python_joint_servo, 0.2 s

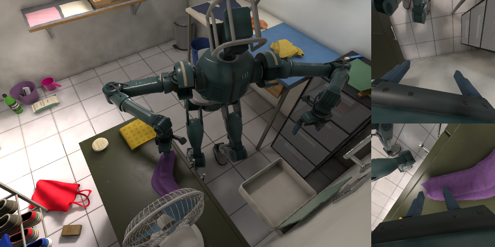R joints 80 90 -79 134 -89 88 -29, 301 -334 833, 1 4 -100, 96 -29 0, 45. L joints 106 74 -90 122 -78 100 -131, 359 312 919, 1 0 -100, 0 100 0, 110. Torso joints 265. Base. Camera 836 -346 1754, -59 11 -80, 19 98 -1
right.servo_j([1.388, 1.569, -1.386, 2.346, -1.547, 1.537, -0.500])
right.gripper.move(0.045)
left.servo_j([1.842, 1.294, -1.568, 2.131, -1.368, 1.749, -2.286])
left.gripper.move(0.110)
torso.move(0.265)
base.move(0.000, 0.000, 0.000)

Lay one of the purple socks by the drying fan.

right.servo_j([1.346, 1.559, -1.416, 2.349, -1.607, 1.490, -0.486])
